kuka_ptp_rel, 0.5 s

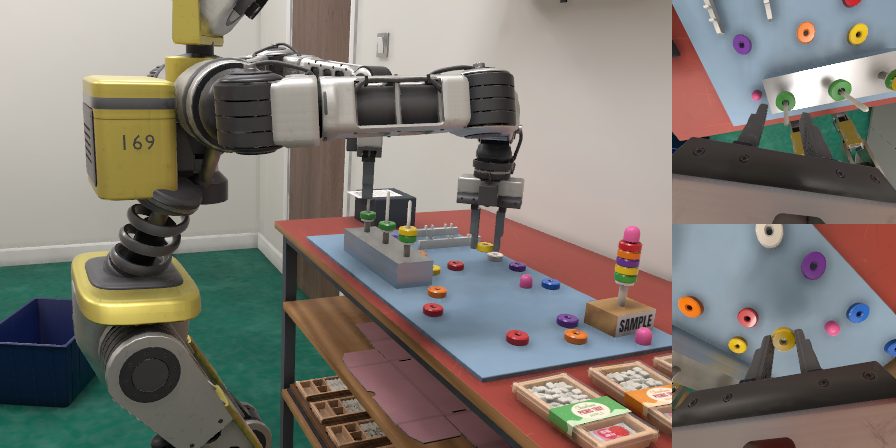R joints 95 19 -106 71 99 -79 5, 534 -101 73, 0 -1 -100, 71 -70 0, 29. L joints 100 35 -97 110 98 -86 46, 396 102 139, 0 0 -100, -49 -87 0, 44. Torso joints 366. Base. Camera -208 -993 386, 43 87 -25, 90 -43 4

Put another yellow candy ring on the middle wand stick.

R: PTP_REL {A1 9.17, A2 -1.36, A3 2.49, A4 14.63, A5 4.95, A6 -3.97, A7 26.49}
R: GRIP(24.2)
L: PTP_REL {A1 5.90, A2 7.71, A3 4.31, A4 5.69, A5 6.87, A6 -6.07, A7 -1.13}
